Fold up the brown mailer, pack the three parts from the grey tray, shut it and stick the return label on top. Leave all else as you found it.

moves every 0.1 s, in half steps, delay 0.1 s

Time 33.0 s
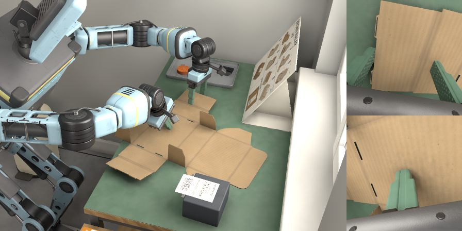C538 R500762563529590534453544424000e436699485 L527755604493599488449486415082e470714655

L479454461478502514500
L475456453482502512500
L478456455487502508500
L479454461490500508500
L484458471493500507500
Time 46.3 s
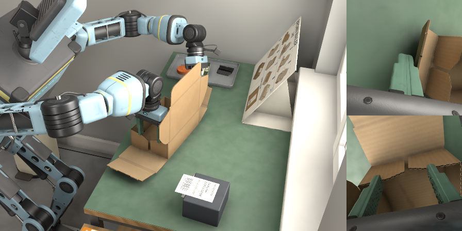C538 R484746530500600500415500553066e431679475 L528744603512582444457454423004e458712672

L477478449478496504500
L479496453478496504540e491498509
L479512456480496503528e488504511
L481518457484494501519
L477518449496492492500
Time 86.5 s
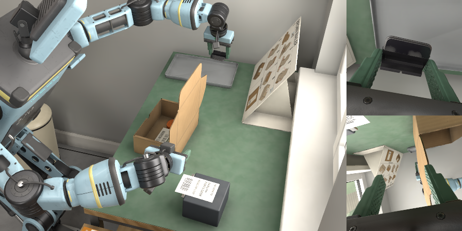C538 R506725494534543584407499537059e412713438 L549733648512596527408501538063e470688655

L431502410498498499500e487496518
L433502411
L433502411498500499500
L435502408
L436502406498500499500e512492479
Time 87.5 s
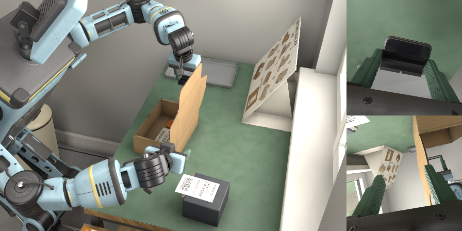C538 R507725494534542584407500537059e412712438 L516733597515595526408504538063e471684650

L462502395e524486424
L462500395e522488417
L463502396e518492412
L463500396e513492409
L462502395e507492407
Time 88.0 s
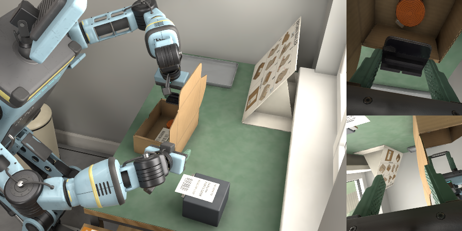C538 R506725494534542584407500537059e412712438 L505733569516595526408505538063e478680629

L465514404498500499500
L468538417
L478568441
L491592474
L498588496e507544493
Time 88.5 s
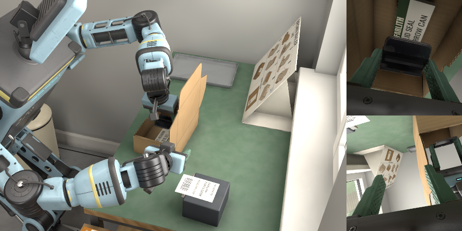C538 R506725494534542584407500537059e412712438 L497741545516595526407505538063e479684607

L499564502497502500510e504526501
L500534500
L500514500500500500500
hold
hold
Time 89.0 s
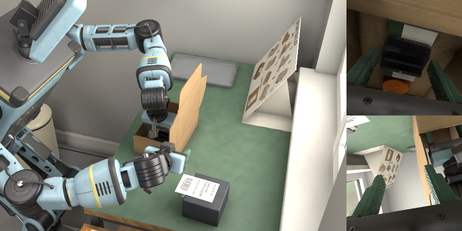C538 R506725494534542584407500538059e412712438 L497756544516596525408505538073e481691606

L500500500500500500491
hold
hold
L500500500500500500511
hold
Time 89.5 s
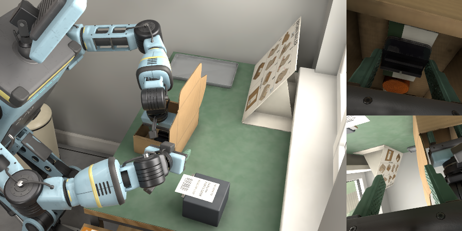C538 R506725494534542584407500537059e412712438 L497756544516595525408505538064e481691605

hold
hold
L502456501
L500412503
L503396510496500502500
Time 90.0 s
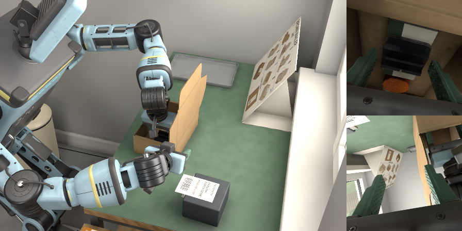C538 R507725494534542584407500537059e412712438 L497752544516595525408505538075e480689606

L508406523491500506493e493456541
L518428547479500512500e495472580
L525450569468500517490
L530460580463500521500
L530464582462500522495
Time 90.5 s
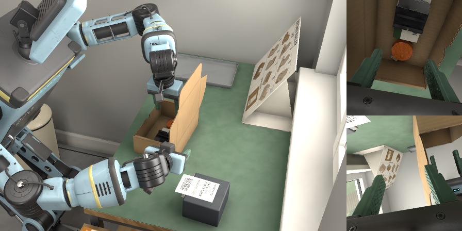C538 R506725493534542584407500538059e412712438 L500730554508599510407504538063e479681623

L528468581463500521500
L530468582463498521494e469522600
L530466582461498521500
L532464583461500521495
L536462574459500523500
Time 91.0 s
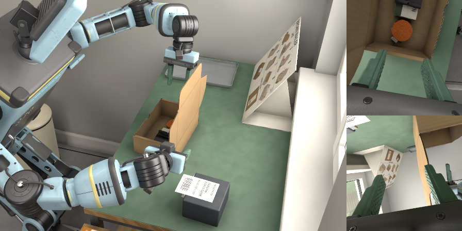C538 R506725494534542584407500538059e412712438 L508720576489596474407499537052e472688651

L543456560454500524500
L554448524451500524500
L564444486451498524500e527502455
L565446453453498521500
L559450437458498517495
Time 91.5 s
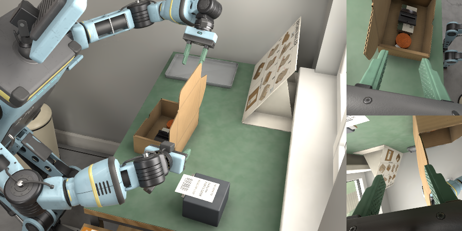C538 R506725494534543584407500538059e412712438 L521707588471572437407496538047e471692654

L534478424469498513500
L507506417480498508489
L488528420489498505500
L476538429497500500490e502522501
L472540439500500500500e497518508
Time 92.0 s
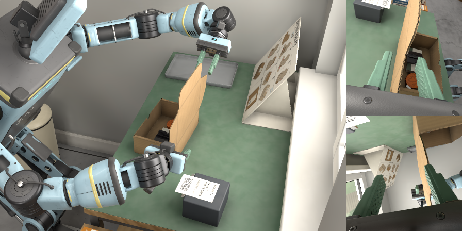C538 R506725494534542584407500537059e412712438 L528704568465550420408496538035e478697639

R504500501 L475532448500498500488e499518504
R526502508502500504500 L486520468e499512502
R546506518504500508500 L495508489500500500487e500504500
R542504534 Le500500500
R523502541
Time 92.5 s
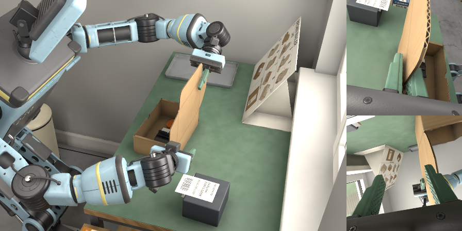C538 R512725495532542585407496537059e418711444 L523710557466550420407496537003e478700640

R509498526
hold
hold
R500500500
R496500502500500500503
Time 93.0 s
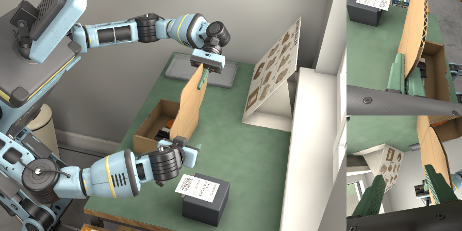C538 R515725501532542585407496537059e421711448 L523710557466550420407496537002e478700640

R478496514500500503500
R459494527502502504503
R455494539500502503500
R462498547
R476496559
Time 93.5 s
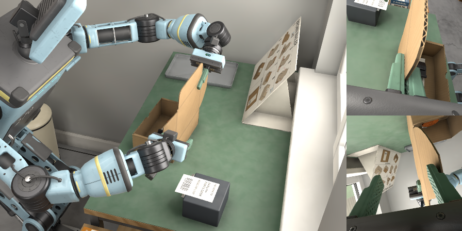C538 R507724507533543584408494539065e416712442 L523710558464550421408496539002e478700639

R487498564502500501488
R499498568
R508498565500500500479
R518498561
R524500553500500500479
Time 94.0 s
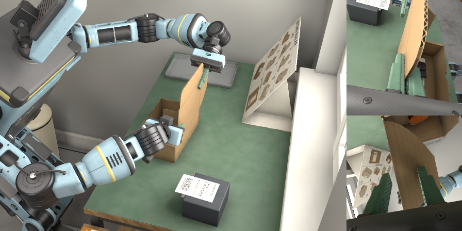C538 R505724523532543585408494538036e418712444 L523710558466550420407496538002e478700640

R521502532
R514500512500500500477
R512500501
R509500501
R509500501
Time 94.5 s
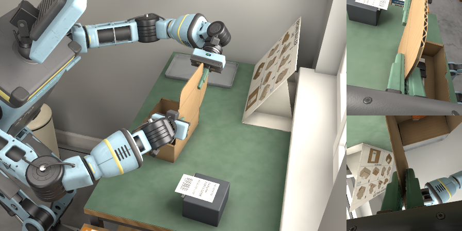C538 R509724528532543585408494538007e422711450 L523710558465550421408496538002e478700639

hold
hold
hold
L498500496500500500523
hold
hold
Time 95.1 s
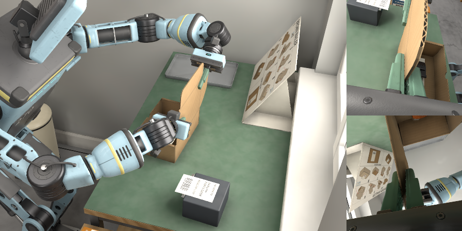C538 R509724528531543585407494537007e423711451 L523710558466550420407496537009e478700639

hold
L506506516504500498500
L516518543508502496500
L524528563511502495505
L525530572512500494500
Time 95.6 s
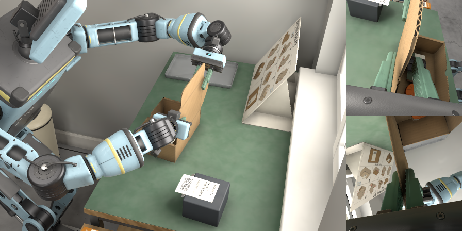C538 R510724529532543585408494538007e423711451 L525712561466553422408496538025e478700640

L525530572513500492500e497490515
L527530570513502492500
L506522558511502495500
L469508534
L443498509
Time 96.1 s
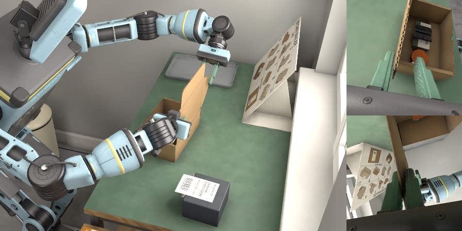C538 R510724529532543585408494538007e423711451 L530720580468563429408497538031e476699644

L436496487
L445496464500502500491
L461498448e498498503
R498500503499504492500 L476502454498502496486e502498497
R488502511492502477500 L484510474499500487500e496498509
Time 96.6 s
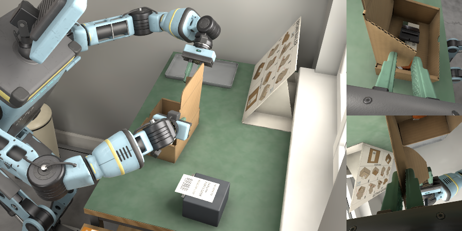C538 R510724528531543585407494537007e423711451 L517720575469564429408497538022e471700655

R479502512487502469500e479494468 L483516496501500481497
R476504513487500466500 L483516503502500480500
R478506511485500465500 L484518506502500480494
R478508511485500465500 L484520506499498480500
R480510511485500465500 L483522507499498480500
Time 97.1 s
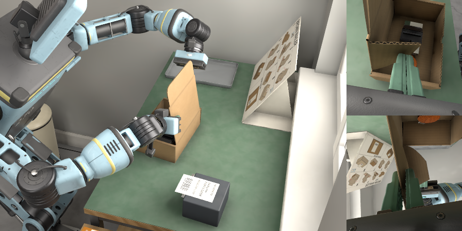C538 R505725531544542580410523537007e417710443 L512723573480569430408512538000e467701661

R480512511485498465500 L483522507502500480500
R480514511485498465500 L485522511502500480500
R481514509485500465500 L487520515499498480500
R483512507488500472500 L498496530499498484500
R489508505493498483500 L515458555
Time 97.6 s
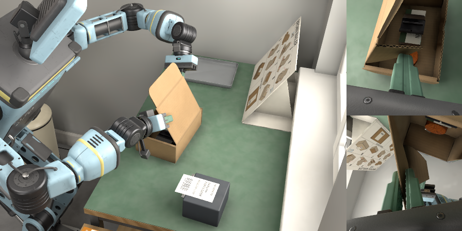C538 R499727533557535574423555532007e413708438 L508729576495572430412529537000e460702670

R495506504497498490500 L525426554503498495500
R497506500497500493500 L524410529508498496500e511466488
R497504500499500494500 L517404497510496492500e523458475
R497504500499500494500 L507408473510496492500e528460464
L486430451509496494500e525464464
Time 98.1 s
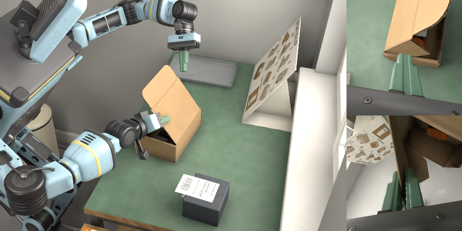C538 R497729534560533573429564529007e412708437 L512710585501575433413534536000e460696671

R498502499500500497500 L461462426
R498502499 L445486412
R498502499500500497500 L440494409
R500502500500500497500 L440496411e522482462
R500502500500500497500 L440496411e523478457
